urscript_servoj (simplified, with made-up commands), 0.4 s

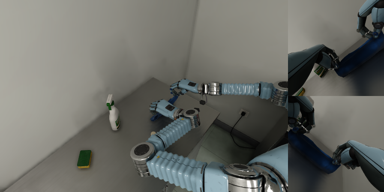R joints 75 35 -78 74 32 -18 53, 691 83 93, 21 18 -96, 73 62 27, 0, tips 17 84 124, 25 97 126, 7 95 126, -10 64 58, -22 63 51. L joints 50 54 -59 116 1 -96 95, 586 230 94, 24 13 -96, -83 -48 -27, 0, tips 16 -85 123, 25 -97 126, 6 -98 126, -11 -95 122, -27 -98 106. Torso joints 371. Camera -20 458 873, 69 -16 -71, -26 -96 -3
right: servoj([1.3174, 0.6063, -1.3632, 1.2968, 0.5582, -0.3221, 0.9228])
right: rq_move(255)
right: set_thumb([0.017, 0.084, 0.124])
right: set_index([0.025, 0.097, 0.126])
right: set_middle([0.007, 0.095, 0.126])
right: set_ring([-0.010, 0.064, 0.058])
right: set_little([-0.022, 0.063, 0.051])
left: servoj([0.8659, 0.9425, -1.0295, 2.0243, 0.0099, -1.6739, 1.6598])
left: rq_move(255)
left: set_thumb([0.016, -0.085, 0.123])
left: set_index([0.025, -0.097, 0.126])
left: set_middle([0.006, -0.098, 0.126])
left: set_ring([-0.011, -0.095, 0.122])
left: set_little([-0.027, -0.098, 0.106])
set_torso([0.371])

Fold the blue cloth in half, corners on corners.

right: servoj([1.1577, 0.7200, -1.2520, 1.5267, 0.4024, -0.4011, 0.9577])
right: set_thumb([0.018, 0.097, 0.118])
right: set_index([0.024, 0.088, 0.124])
right: set_middle([0.006, 0.088, 0.123])
right: set_little([-0.021, 0.062, 0.051])
left: servoj([0.8346, 0.8819, -1.0983, 2.1271, -0.0777, -1.8197, 1.7027])
left: set_thumb([0.018, -0.095, 0.118])
left: set_index([0.023, -0.087, 0.124])
left: set_middle([0.006, -0.094, 0.125])
left: set_ring([-0.011, -0.096, 0.122])
left: set_little([-0.027, -0.099, 0.106])
